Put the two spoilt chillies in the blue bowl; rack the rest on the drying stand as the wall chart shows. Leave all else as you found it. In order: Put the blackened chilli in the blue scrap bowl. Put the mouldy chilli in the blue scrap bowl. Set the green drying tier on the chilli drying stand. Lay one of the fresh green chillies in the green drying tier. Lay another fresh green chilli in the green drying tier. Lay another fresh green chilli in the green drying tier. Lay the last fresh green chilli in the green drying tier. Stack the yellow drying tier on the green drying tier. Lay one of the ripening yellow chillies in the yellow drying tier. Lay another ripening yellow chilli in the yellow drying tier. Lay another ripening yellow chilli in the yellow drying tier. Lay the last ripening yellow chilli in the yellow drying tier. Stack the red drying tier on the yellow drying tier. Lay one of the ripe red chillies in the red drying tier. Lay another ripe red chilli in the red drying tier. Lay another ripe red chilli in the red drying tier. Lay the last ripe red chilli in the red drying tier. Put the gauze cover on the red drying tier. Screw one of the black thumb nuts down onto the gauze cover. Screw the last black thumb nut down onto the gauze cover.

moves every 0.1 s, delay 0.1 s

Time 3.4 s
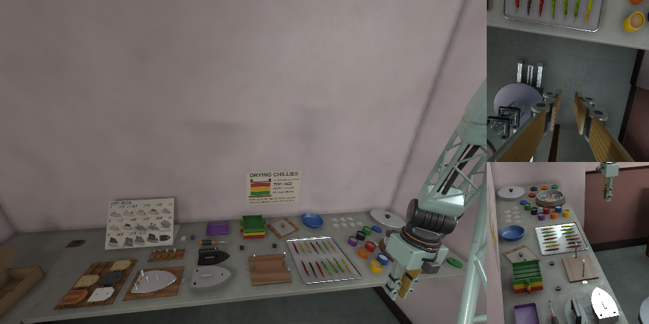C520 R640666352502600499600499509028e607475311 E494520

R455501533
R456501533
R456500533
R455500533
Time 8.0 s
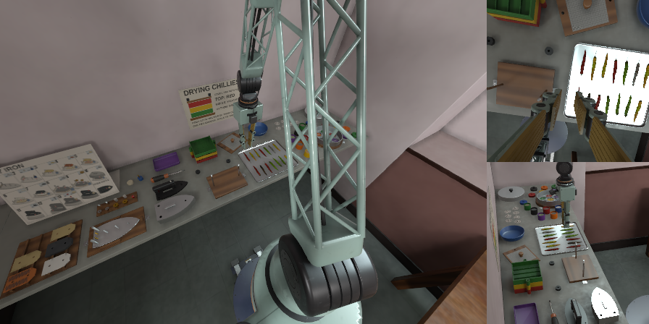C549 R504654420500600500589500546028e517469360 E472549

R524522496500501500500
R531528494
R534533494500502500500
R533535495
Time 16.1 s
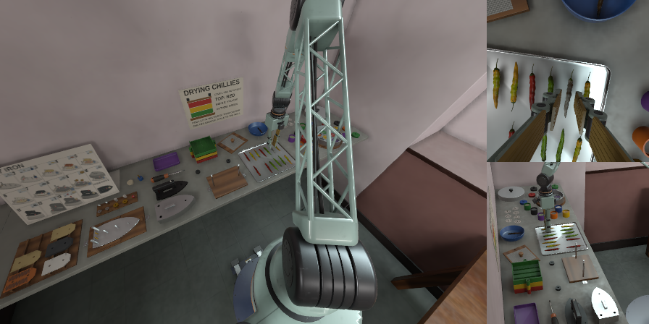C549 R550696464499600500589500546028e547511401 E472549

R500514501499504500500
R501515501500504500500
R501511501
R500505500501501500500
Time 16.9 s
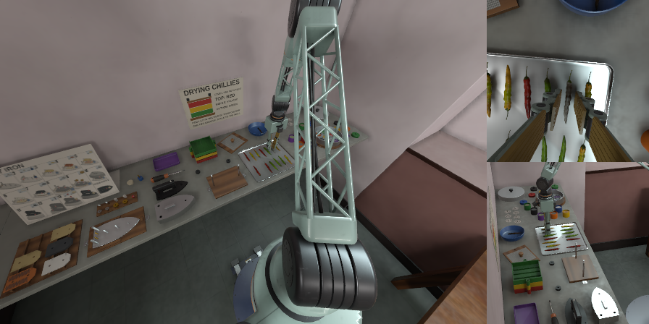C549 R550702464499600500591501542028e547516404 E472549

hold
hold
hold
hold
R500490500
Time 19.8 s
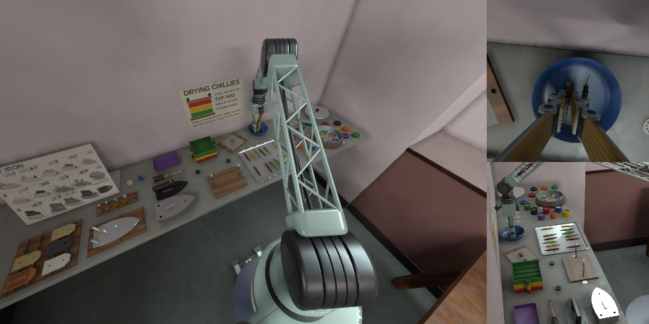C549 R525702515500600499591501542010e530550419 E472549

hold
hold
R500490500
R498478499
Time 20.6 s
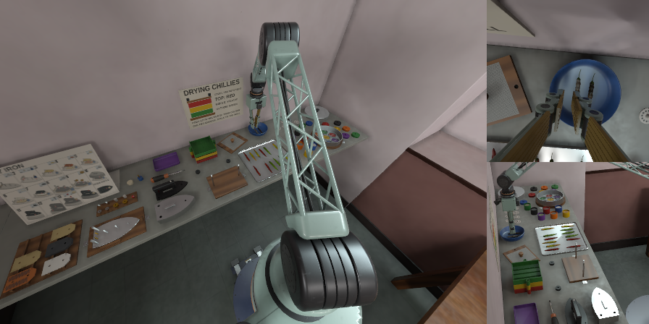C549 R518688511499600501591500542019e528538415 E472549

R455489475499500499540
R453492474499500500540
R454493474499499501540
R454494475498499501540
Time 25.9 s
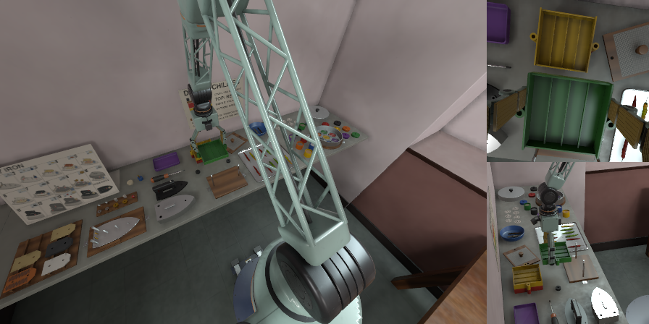C549 R451668426498600502590500545147e483485366 E472549

R532490456
R531494457
R525505464
R518517474
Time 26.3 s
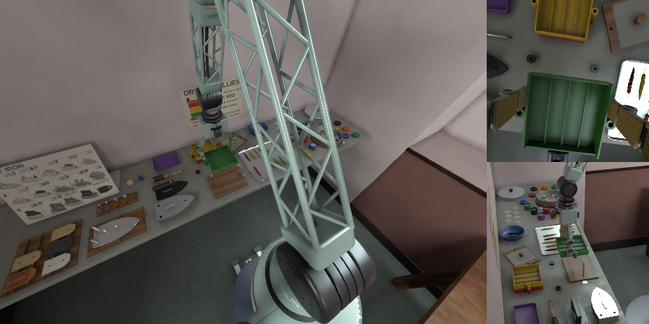C549 R464664406499600502589500545147e491474357 E472549

R510520486
R503515496498499499500
R500507500
hold
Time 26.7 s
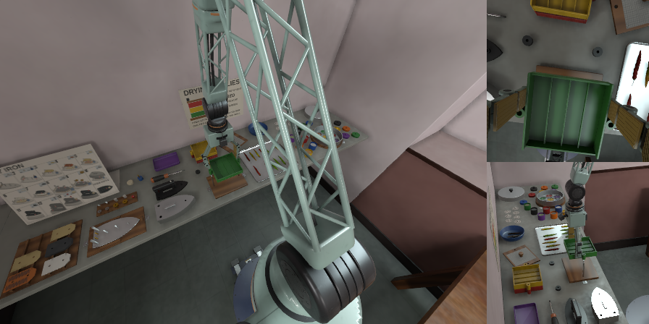C549 R470670399500600500589500546147e490476359 E472549

hold
hold
hold
R500502500
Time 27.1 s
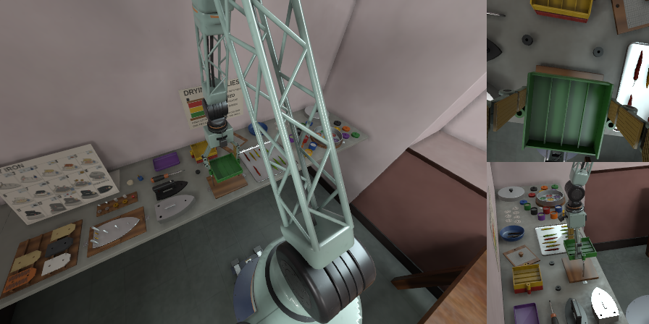C549 R470671399500600500589500546147e490477360 E472549

R500504500
R500505500
R500504499
R500504500
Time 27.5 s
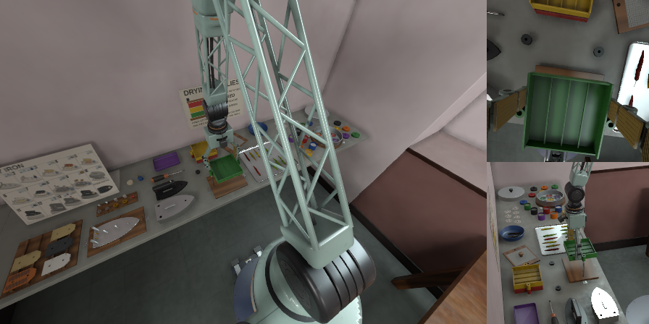C549 R470673399500600500589500546147e489478361 E472549

R500504500
hold
hold
R500500500
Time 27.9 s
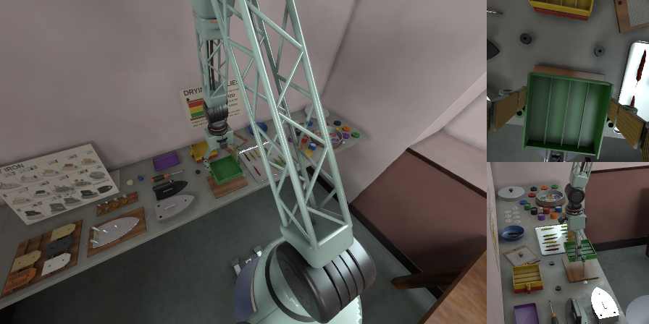C549 R470674399500600500589500546147e489479362 E472549

hold
R500502500
R500511500
R500524500
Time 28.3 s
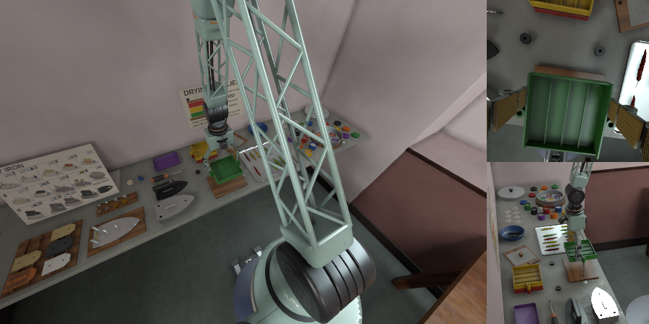C549 R470675399500600500589500546147e488479363 E472549

R499536500
R499542500
R500541500
R501535500
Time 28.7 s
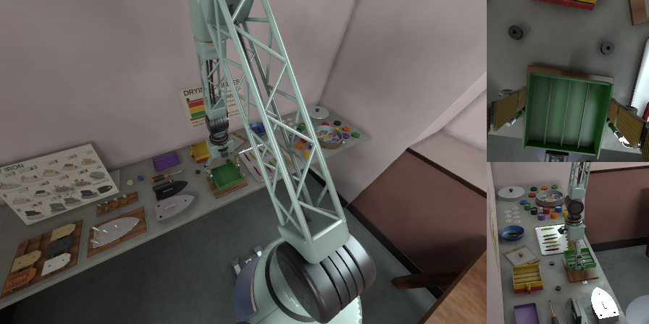C549 R469692399500600499589500546147e483491372 E472549

R501522499
R500510499
R500503499
hold
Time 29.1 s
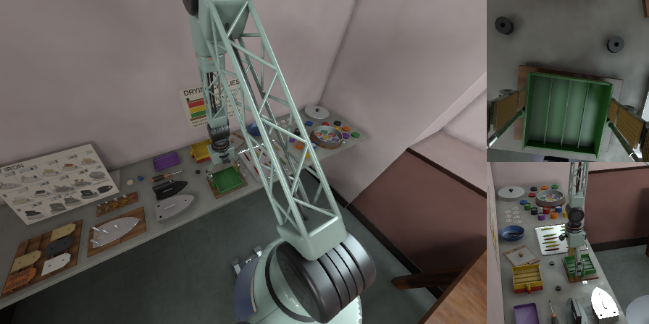C549 R469700399500600500589500546147e480500379 E472549

hold
hold
R500500500500500500513
hold
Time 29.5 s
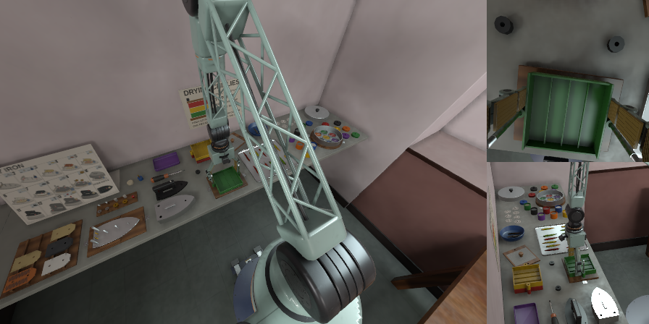C549 R470701399500600500589500546147e480500379 E472549

hold
hold
hold
hold
R500489500
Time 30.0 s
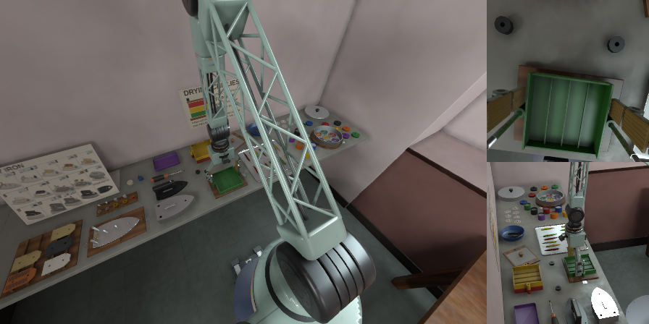C549 R469701399500600500589500546160e480500379 E472549

R500476500
R501461500
R502452501
R511450504
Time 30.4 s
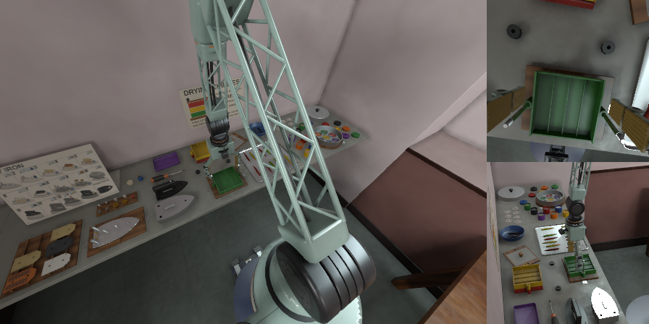C549 R470688399500600500589500546160e483492373 E472549

R523455508
R537468513
R546480515499499500500
R551492517499498499500
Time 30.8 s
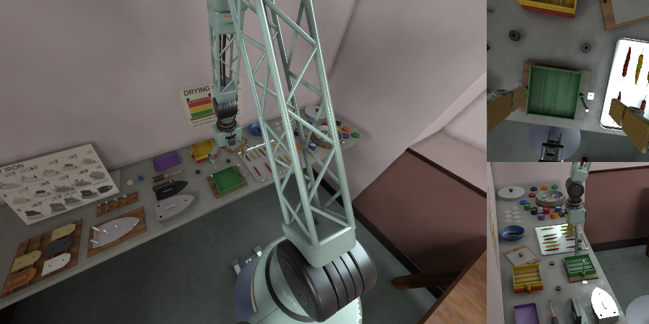C549 R482670403499600500589501547160e496477363 E472549

R553498518
R553501517500499499500
R553503517500498499460
R553505517500498498460
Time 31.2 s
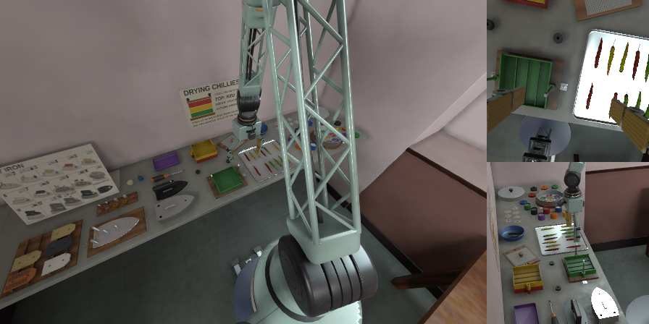C549 R504669410498600499587502549160e514475367 E472549

R553507518501499498460
R553510517501499498460
R553514516501498498460
R549521516501498497460
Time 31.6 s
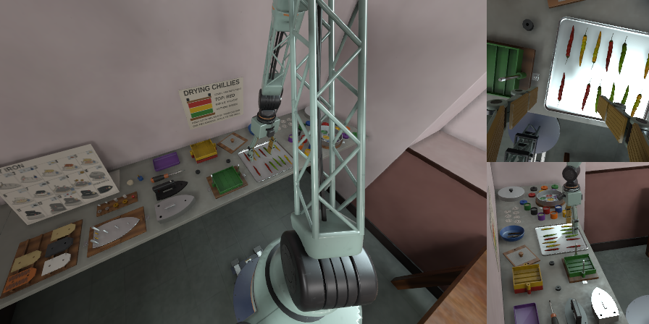C549 R527673417498600499586503551113e530478373 E472549

R545527514501499497460
R537537512501499498460
R528543508501499498460
R516539505501500498465
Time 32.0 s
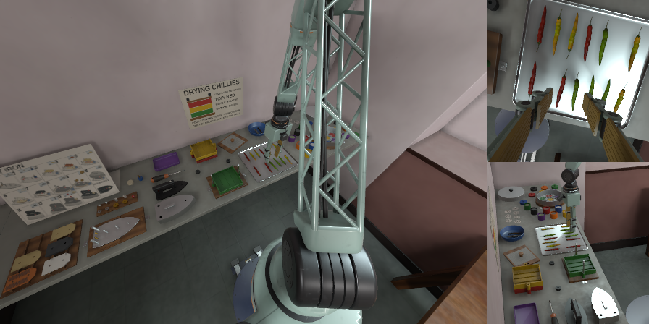C549 R545686423498600499585502553055e543488383 E472549

R507529501501500498500
R502515500
hold
hold
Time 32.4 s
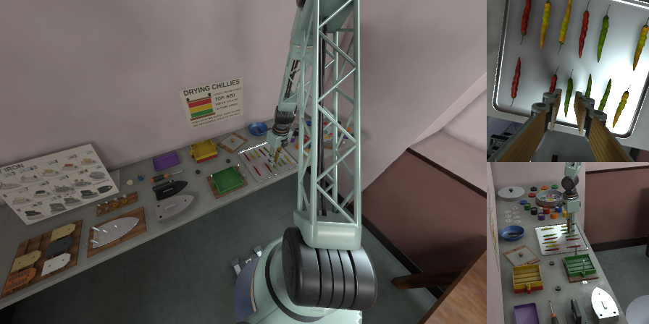C549 R548696423499600499585501553028e546498392 E472549

hold
hold
R500507500
R500514501
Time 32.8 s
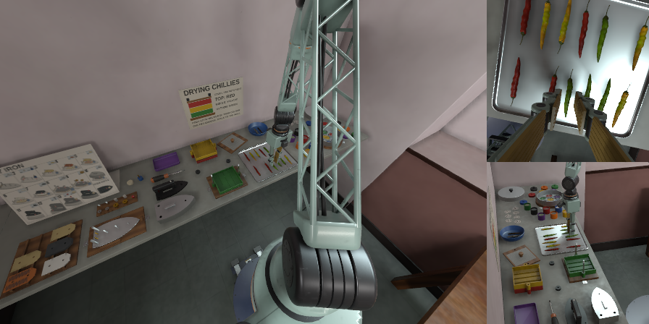C549 R548696424500600500585500553028e546498392 E472549

R500515501
R500511501
R500505500
hold
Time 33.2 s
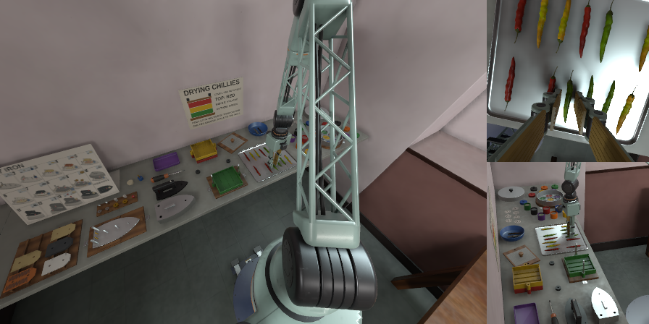C549 R548702424500600500585500553028e546503395 E472549

R499500500
R500500500500500500482
hold
R500500500
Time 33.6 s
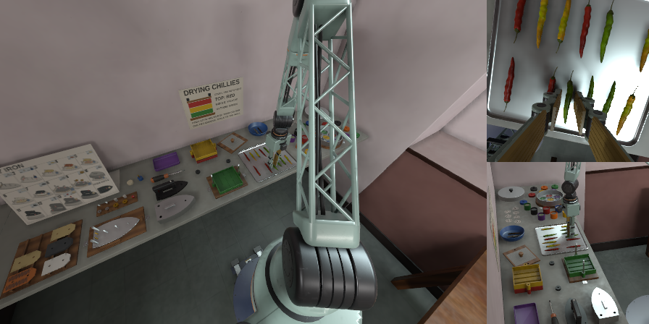C549 R548702424500600500585500553021e546503396 E472549

hold
hold
hold
R500489500
R498475499
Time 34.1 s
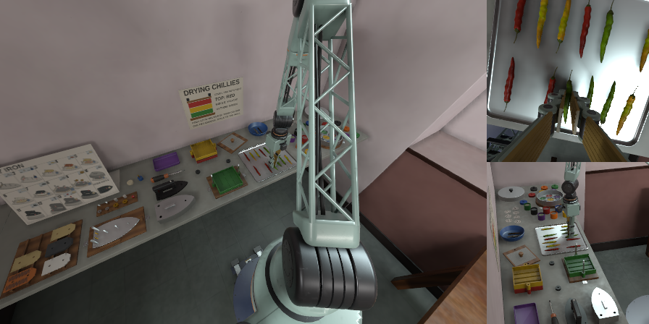C549 R548702424500600500585500553011e546503396 E472549

R490462495
R481456492499500501500
R470459487498501502500
R461466483498501502500
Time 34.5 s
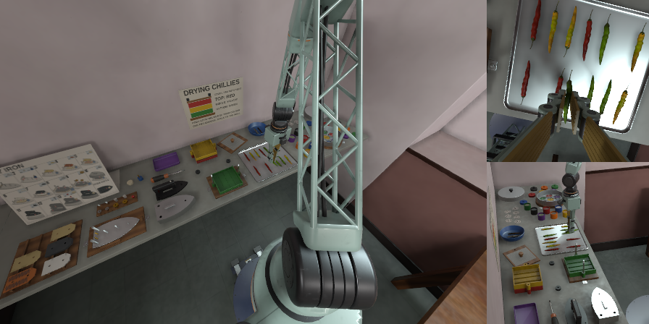C549 R543687422499600500585500553011e543491385 E472549

R453476480498501503500
R451482478497502504500
R450485478496502504500
R449487478496501505500
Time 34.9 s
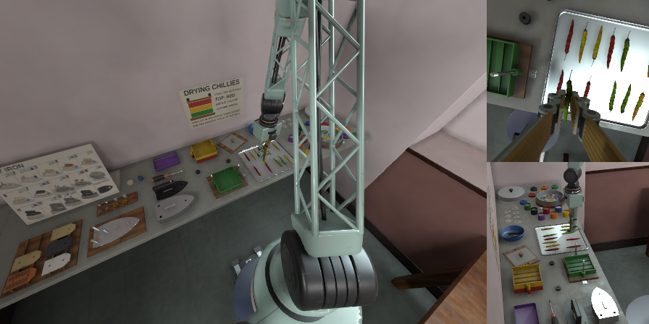C549 R524675414497600498586504551011e530480375 E472549

R448489478497501505500
R449489478497502505500
R448489477497502506500
R448491477497501506500
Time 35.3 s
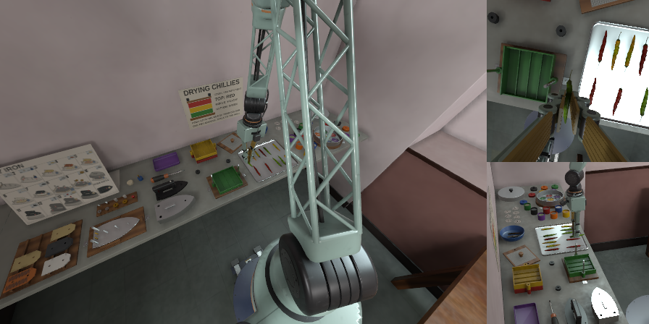C549 R502670404493600495587509549011e517475367 E472549

R449496477497501506500
R448503477496502506500
R452515479497502505500
R457526482497501505500
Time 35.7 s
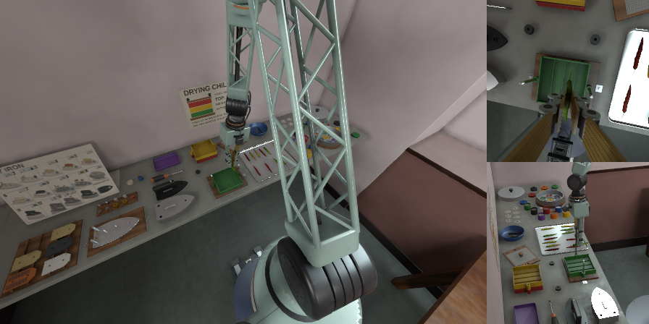C549 R479668394487599493587515547011e504474362 E472549

R468537487
R480544492499501504500
R489544495
R496540499
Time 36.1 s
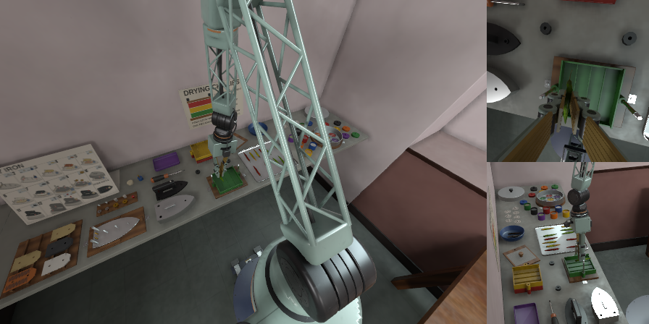C549 R465683388484598491587519545011e490486370 E472549

R500527501
R500515501
R500505500500500501500
R500501501
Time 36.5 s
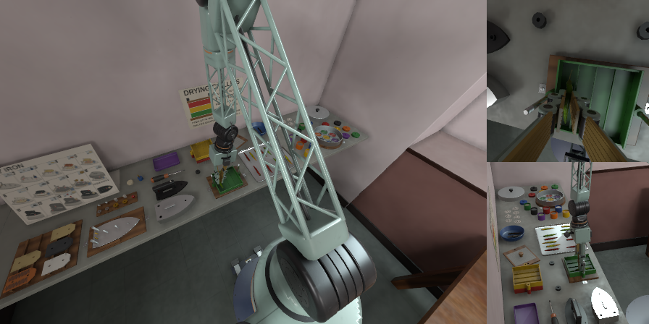C549 R463696387482598490587521545011e486497379 E472549

hold
hold
R500500500500500500506
hold
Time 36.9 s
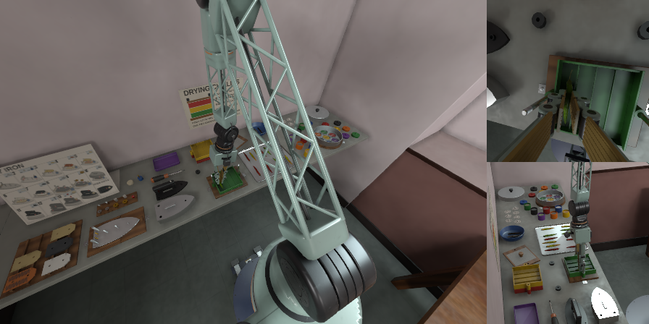C549 R464696387481598490587521545011e486497380 E472549

hold
hold
hold
hold
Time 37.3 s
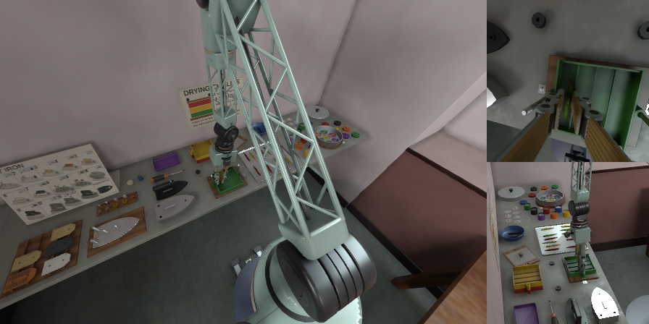C549 R464696387481598490587521545017e486497380 E472549

R500489500
R500477500
R500464500
R501457501
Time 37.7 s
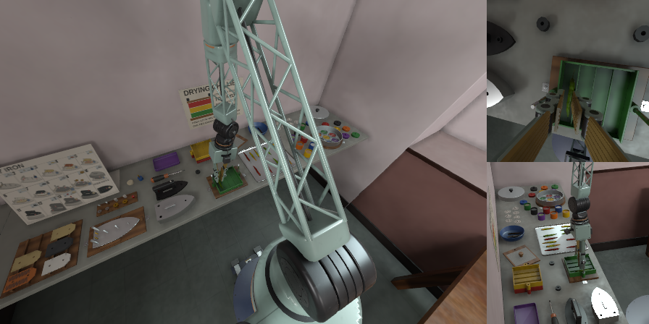C549 R464689387481598490587521545017e488492376 E472549

R508455507
R517459516500500499511
R528474526500499498500
R536491533500499498500
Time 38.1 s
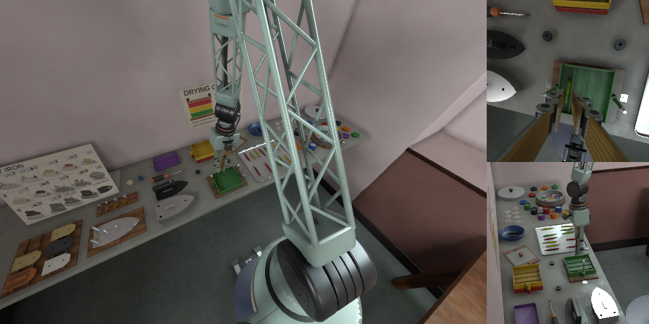C549 R469671392482598492587520545018e497477364 E472549

R539505538500499497500
R540513537501499496500
R539516536502499496500
R539517537503499495500
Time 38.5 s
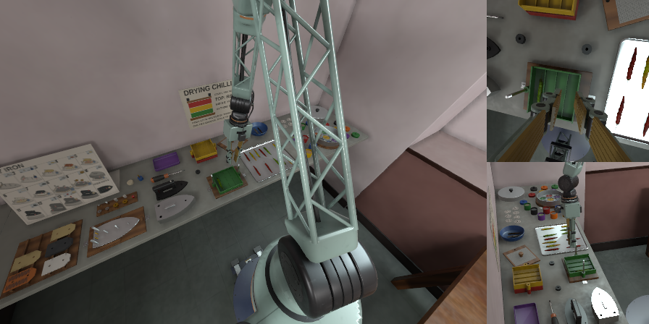C549 R486673408485599491587517547028e509479370 E472549

R539518536503499495500
R538518536504499495500
R539518536504499495500
R539517536504499495500
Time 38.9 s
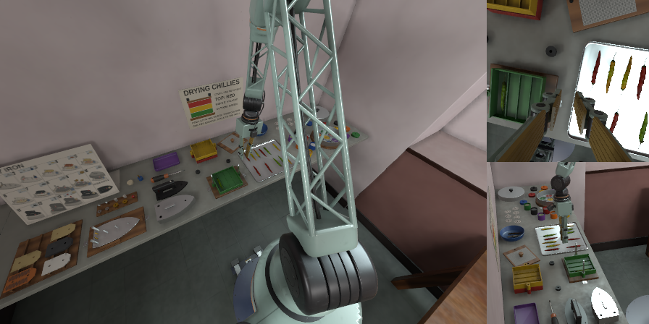C549 R501679422489599493587513549028e518487380 E472549

R539517537504499495500
R539518536503499495500
R538518536503499495500
R539518536504499495500
